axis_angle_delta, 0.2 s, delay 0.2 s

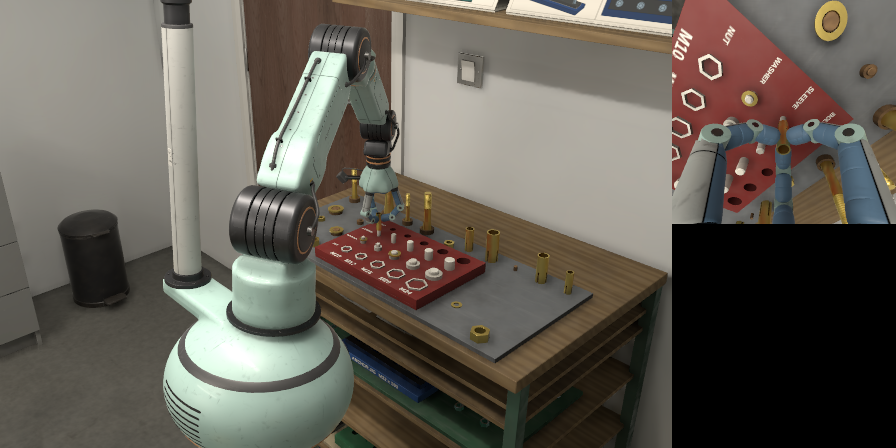R 491 272 902, 1 0 -100, 98 18 1, 9, tips 0 -13 131, 11 5 132, -11 6 132. Base. Camera -627 -891 1681, 58 69 -44, 76 -65 -3

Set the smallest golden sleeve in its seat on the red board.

position: 0.0 0.0 -1.0; gripper: 0.0; thumb: 0.0 0.4 -0.3; index: -0.6 -0.3 -0.4; middle: 0.6 -0.3 -0.4
